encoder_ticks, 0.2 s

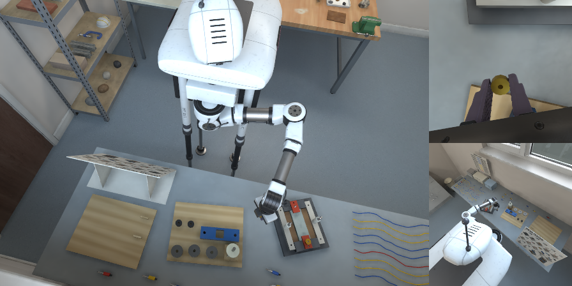R joints -101 104 100 115 81 75 -138, 554 319 102, 0 0 -100, 80 60 0, 24. Torso joints 673. Base. Camera 888 141 1284, -48 -8 -87, -22 98 3
895,3231,3191,3354,2975,2901,481,24,673,0,0,2048

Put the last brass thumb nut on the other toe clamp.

834,3238,3203,3299,2958,2898,403,0,673,0,0,2048
